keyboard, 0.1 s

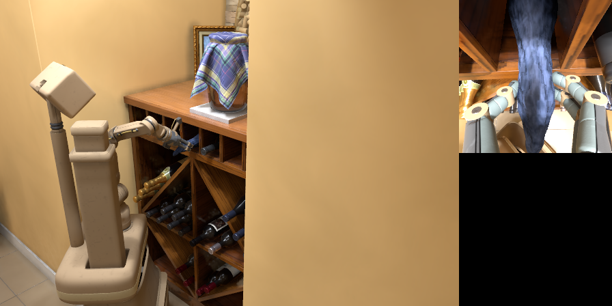R -181 660 1581, 52 61 59, 75 0 -66, 30, tips 0 -23 122, 10 23 122, -10 20 123. Camera 1603, 0 40 92, 100 0 0

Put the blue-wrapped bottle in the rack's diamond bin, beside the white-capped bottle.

> a7 r1 s7 x15 thumb 0 -5 3 index 0 4 2 middle 0 4 2
